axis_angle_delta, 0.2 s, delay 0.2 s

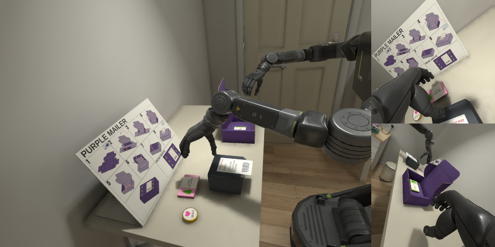R 502 -226 943, 22 27 -94, 46 82 34, 55, tips 14 12 125, 21 82 126, 4 82 126, -12 82 121, -27 84 109. L 634 361 945, 0 0 -100, -100 -9 0, 83, tips 15 2 124, 21 -96 126, 4 -96 126, -13 -96 121, -27 -95 107. Base. Camera 409 942 1382, 37 -81 -45, -93 -34 -14

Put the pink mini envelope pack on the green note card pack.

right position: 0.0 0.0 -0.1; gripper: 5.5; thumb: 0.0 0.0 0.0; index: 0.0 0.0 0.0; middle: 0.0 0.0 0.0; ring: 0.0 0.0 0.0; little: 0.0 0.0 0.0
left position: 4.1 5.7 -3.1; rotation: 0.61 -0.52 0.60 0.8; gripper: 8.3; thumb: 0.0 0.0 0.0; index: 0.0 0.0 0.0; middle: 0.0 0.0 0.0; ring: 0.0 0.0 0.0; little: -0.1 -0.2 -0.1
base: 0.0 0.0 0.0
